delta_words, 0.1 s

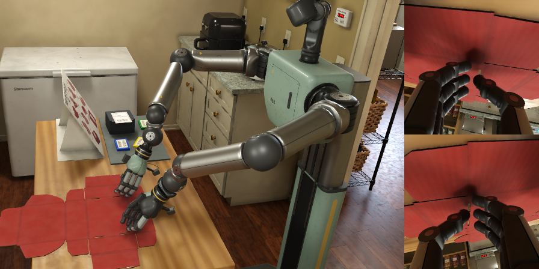R -220 931 1342, -43 84 -33, 38 -16 -91, 4, tips 0 -12 145, 23 10 147, 0 10 147, -23 10 146. L -160 930 1145, -59 81 -1, 20 14 -97, 4, tips 0 12 145, 23 -9 146, 0 -10 147, -23 -10 147. Base. Camera 1821, 4 45 89, 100 -9 0

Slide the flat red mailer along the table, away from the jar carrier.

R right 34 down 3 away 13 tipaway 1 ccw 1 tipright 1 open 1t500499500i500501501m500501500r500500500 L right 37 down 5 away 11 tipaway 1 tipright 3t500501501i500498501m500500500r500499500 B500500500
